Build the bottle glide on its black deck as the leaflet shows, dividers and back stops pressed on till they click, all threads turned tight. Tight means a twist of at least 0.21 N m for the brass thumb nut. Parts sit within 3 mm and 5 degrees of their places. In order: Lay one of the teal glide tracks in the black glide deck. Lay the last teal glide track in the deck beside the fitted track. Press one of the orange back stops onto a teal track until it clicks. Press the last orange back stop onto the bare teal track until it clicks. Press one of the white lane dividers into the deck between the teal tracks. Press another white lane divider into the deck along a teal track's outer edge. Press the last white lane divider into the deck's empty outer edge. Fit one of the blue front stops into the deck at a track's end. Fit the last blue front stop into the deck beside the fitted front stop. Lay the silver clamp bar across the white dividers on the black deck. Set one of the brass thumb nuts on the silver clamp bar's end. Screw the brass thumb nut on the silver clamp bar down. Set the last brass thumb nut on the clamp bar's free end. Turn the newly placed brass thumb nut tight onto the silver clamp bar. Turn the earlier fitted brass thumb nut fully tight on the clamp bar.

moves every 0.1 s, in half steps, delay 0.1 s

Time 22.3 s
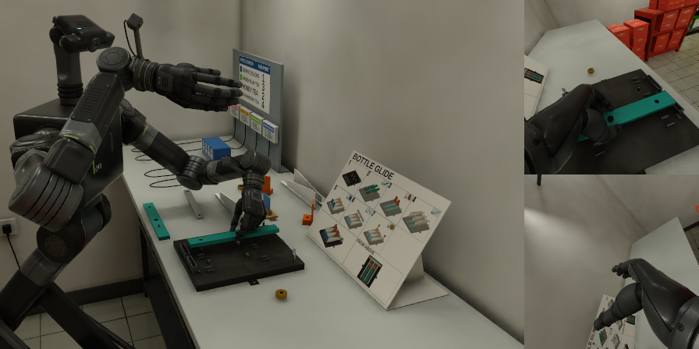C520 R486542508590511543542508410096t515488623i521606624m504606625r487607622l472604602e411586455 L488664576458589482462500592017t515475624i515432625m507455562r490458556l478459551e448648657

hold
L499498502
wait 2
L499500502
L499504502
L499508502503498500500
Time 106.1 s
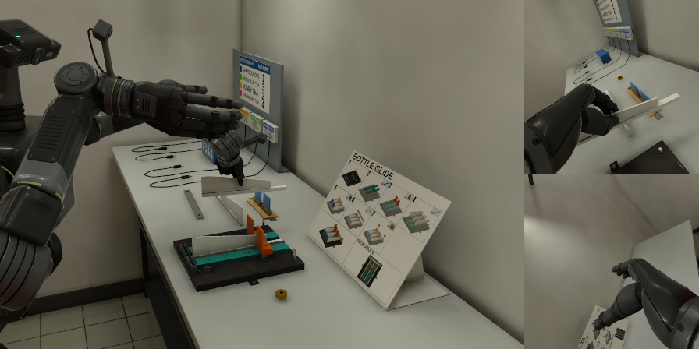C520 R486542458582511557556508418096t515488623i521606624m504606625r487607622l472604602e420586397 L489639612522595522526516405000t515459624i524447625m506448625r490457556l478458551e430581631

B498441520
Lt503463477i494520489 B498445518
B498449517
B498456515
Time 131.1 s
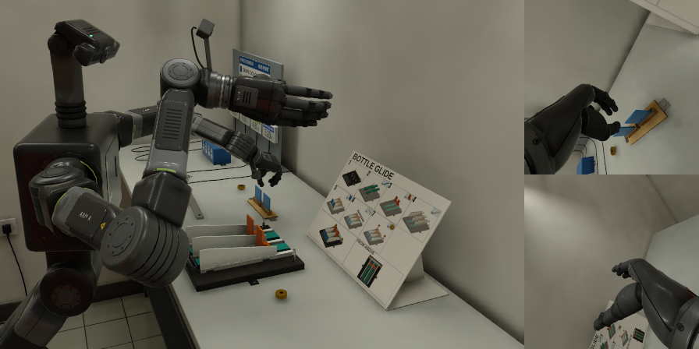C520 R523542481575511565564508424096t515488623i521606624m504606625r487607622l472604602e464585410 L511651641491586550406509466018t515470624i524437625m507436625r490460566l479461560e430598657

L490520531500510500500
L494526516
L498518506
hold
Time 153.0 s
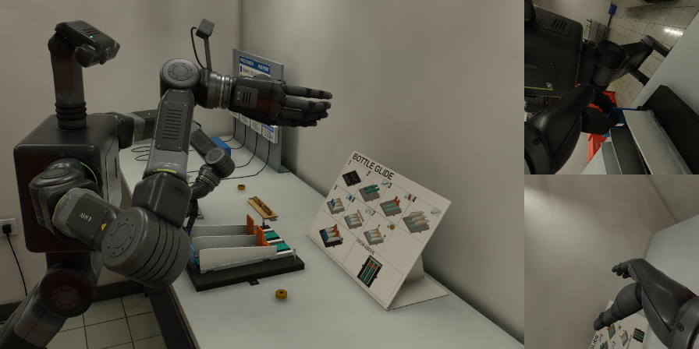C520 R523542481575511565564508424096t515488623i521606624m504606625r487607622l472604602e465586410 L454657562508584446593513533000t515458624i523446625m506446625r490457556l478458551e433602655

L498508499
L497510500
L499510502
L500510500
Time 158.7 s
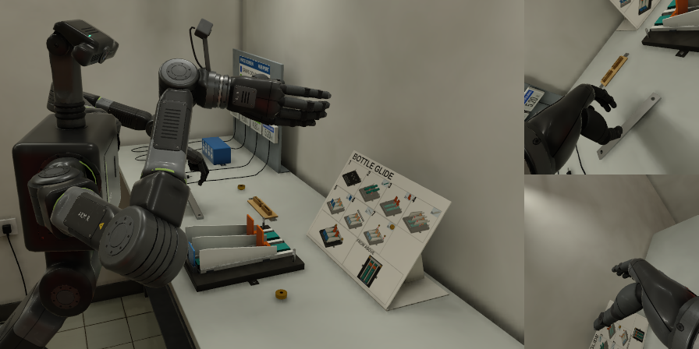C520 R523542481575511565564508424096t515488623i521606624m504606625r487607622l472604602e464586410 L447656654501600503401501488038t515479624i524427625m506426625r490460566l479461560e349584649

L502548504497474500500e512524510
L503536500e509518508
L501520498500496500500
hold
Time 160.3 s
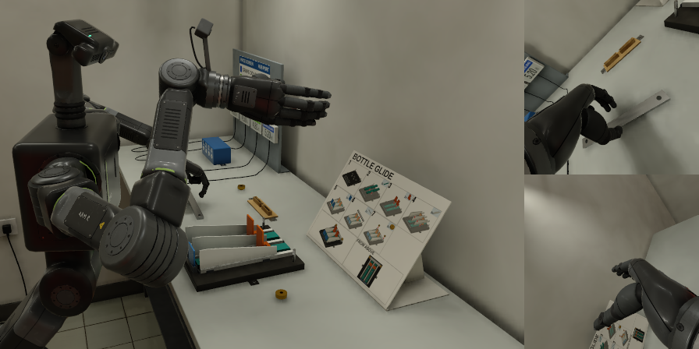C520 R523542481575511565564508424096t515488623i521606624m504606625r487607622l472604602e464585410 L447668656501600500405501468038t515479624i524427625m506426625r490460566l479461560e352589651

hold
hold
L501514498
L503528497499500502500
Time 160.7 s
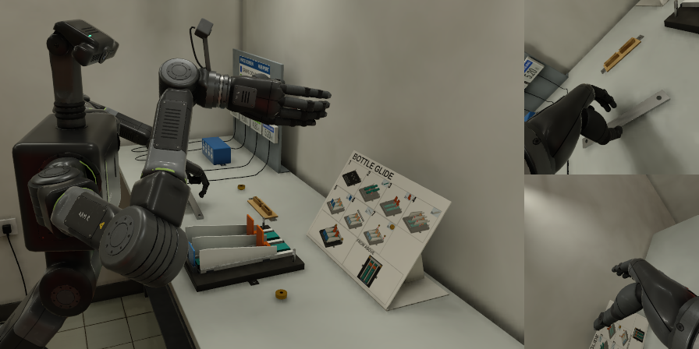C520 R523542481575511565564508424096t515488623i521606624m504606625r487607622l472604602e464585410 L447668656501600500405501468038t515479624i524427625m506426625r490460566l479461560e352589651

L504530498
L504526498t500497500i500502500m500503500
L501520498t501495500m500502500
L501516498t501486497i499506499m500506498r500500498l500500498
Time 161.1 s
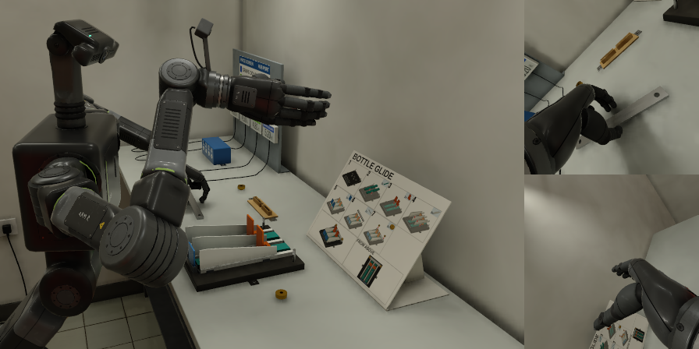C520 R523542482575511565564508424096t515488623i521606624m504606625r487607622l472604602e464585410 L448674655500600500405500468036t515478624i524428625m506428625r490460566l479461560e355591653

L501508498t500498500i500501500m500501500r500500501l501500500
Lt500503500i500501500r500500501
Ll500500501
Lt500501501i500501501m500502501
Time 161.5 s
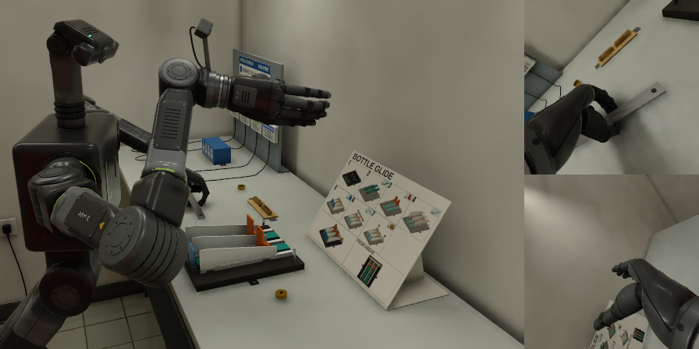C520 R523542481575511565564508424096t515488623i521606624m504606625r487607622l472604602e464585410 L447676655500600500405500468027t515473624i523430625m506430625r490460566l479461559e355591653

Lt500497500i500504500m500504500
Lm500505500
Lt500495500i500506500m500505500
Lm500505500
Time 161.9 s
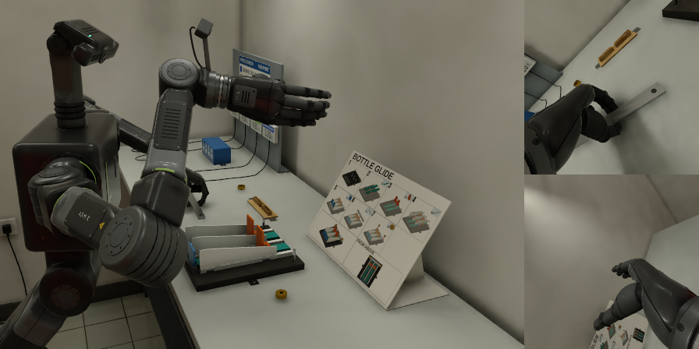C520 R523542481575511565564508424096t515488623i521606624m504606625r487607622l472604602e464585410 L448676655500600500405500468025t515473624i523433625m506433625r490460566l478461560e355591653

Li500505500m500505500
Lt500495499i500503499m500503499
Lt501484495i499507498m500507497r500500497l501500498
Lt502473489i498512495m500512494
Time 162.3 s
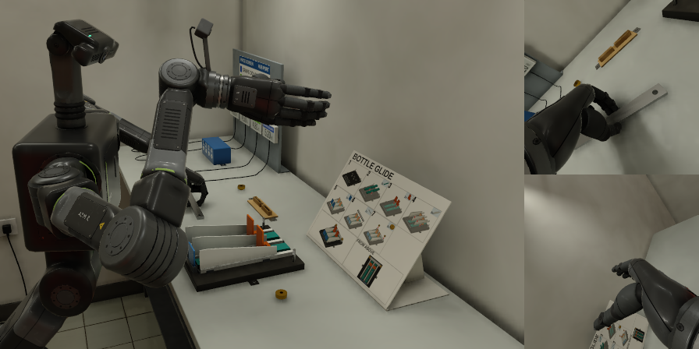C520 R523542481575511565564508424096t515488623i521606624m504606625r487607622l472604602e464585410 L448676655500600500405500468021t515472625i524436626m506436626r490460566l478461560e355591653

Lt503471488i498514495m499513494r500500497l501500497
Lt503471489i498515495m499515494r500500497l501500497
Lr500500497
Lr500500497l500500498
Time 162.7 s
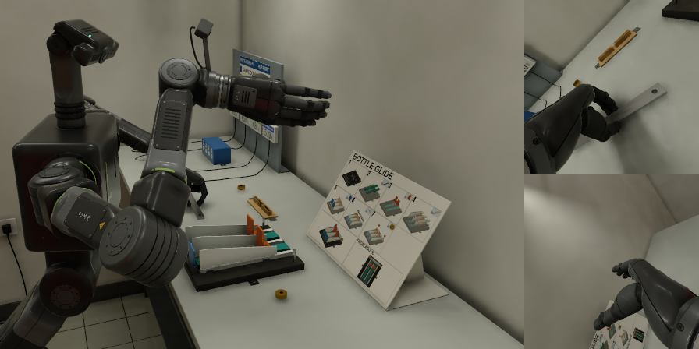C520 R523542481575511565564508424096t515488623i521606624m504606625r487607622l472604602e464585410 L447676655500600500405500468018t515470624i524437625m506437625r490460563l479461557e355591653

Lr500500497l500500498
hold
Lr500499497l500499498
hold
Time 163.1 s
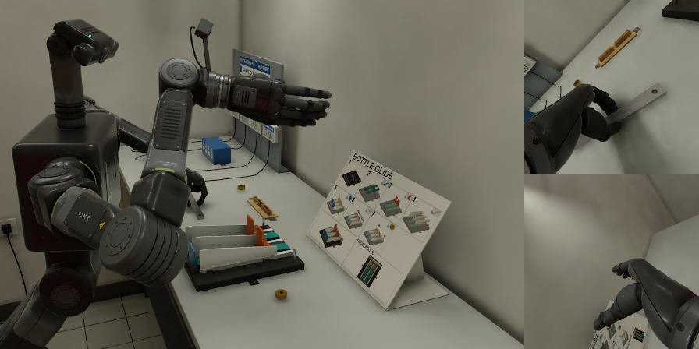C520 R523542481575511565564508424096t515488623i521606624m504606625r487607622l472604602e464585410 L447676655500600500405500468018t515470624i524437625m506437625r491460559l479461554e355591653

hold
L504484498r499499499l500499499
L509466492
L522454477
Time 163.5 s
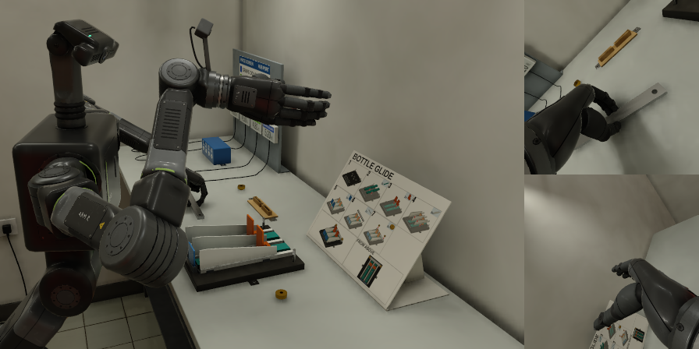C520 R523542482575511565564508424096t515488623i521606624m504606625r487607622l472604602e464586410 L447675655500600500405500468018t515470624i524437625m506437626r490459557l479460552e355591653

L535452462r500499499l500499499
L551452446e534516519
L559454437e553522524
L564454431500498500500
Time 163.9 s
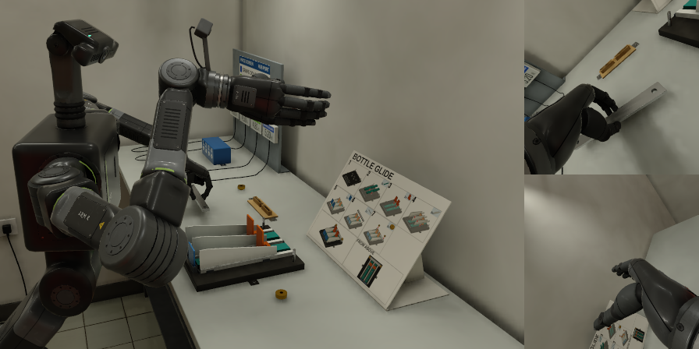C520 R523542481575511565564508424096t515488623i521606624m504606625r487607622l472604602e464585410 L454666648500600500405500468018t515470624i524437625m506437626r490458556l478458551e358591655

L565452430
L568450429500498500500
L567452428
L565452427500498500500
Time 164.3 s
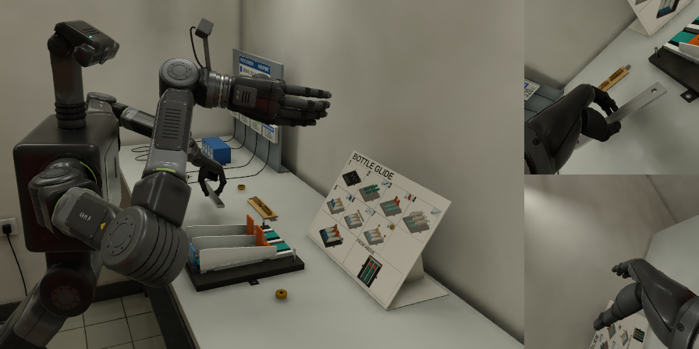C520 R523542482575511565564508424096t515488623i521606624m504606625r487607622l472604602e465586410 L467656634500600500406500467018t515470624i524437625m506437626r490458556l478458551e374594661

L565452427
L568460427e626488503
L569470425500498500500e630484493
L571488424e632486481
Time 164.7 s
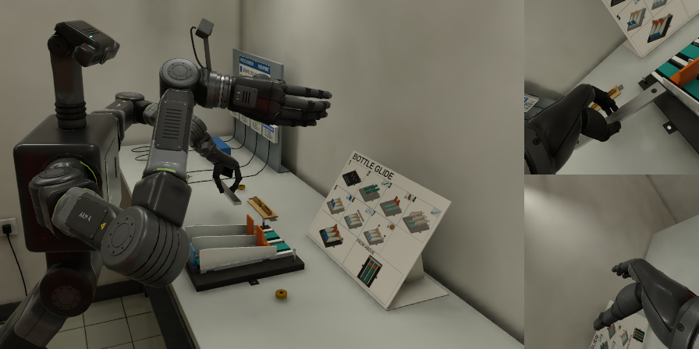C520 R523542482575511565564508424096t515488623i521606624m504606625r487607622l472604602e464586410 L481647619500600499406500466018t516470624i524437625m506437626r490458556l478458551e399593664

L569506422
L569512422500498500500
L570512421
L568512424
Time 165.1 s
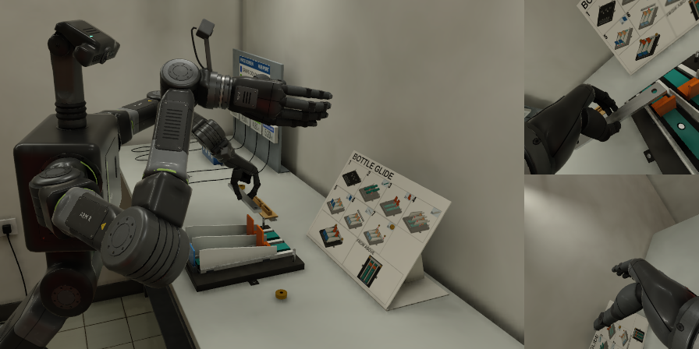C520 R523542481575511565564508424096t515488623i521606624m504606625r487607622l472604602e464586410 L498648601499600500407499465018t516470624i524437625m506437626r490458556l478458551e432592656

L566514425500498500500e599502440
L565514427
L561512431
L551514441
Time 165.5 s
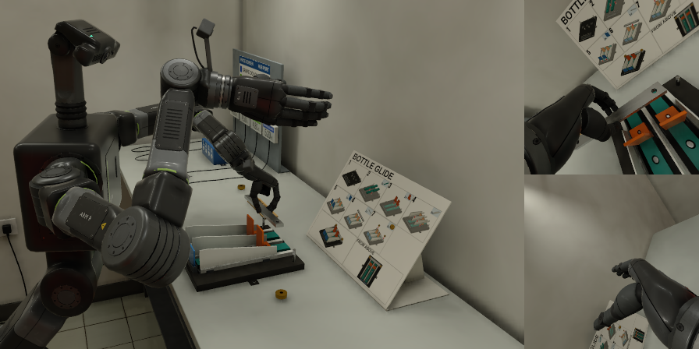C520 R524542481575511565564508424096t515488623i521606624m504606625r487607622l472604602e464585410 L512651586499600500407499464018t516470624i524437625m506437626r490458556l478458551e450593643

L542518451
L525524471
L513526485
L504516495
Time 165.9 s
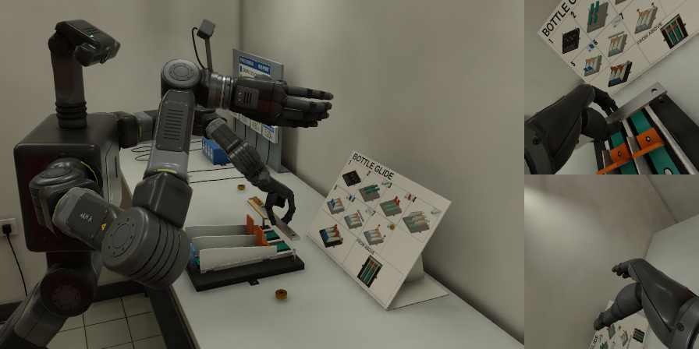C520 R524543481575511565564508424096t515488623i521606624m504606625r487607622l472604602e464585410 L520655577499600500407499464018t516470624i524437625m506437626r490458556l478458551e457596637

hold
hold
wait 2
L496498502
L495498503
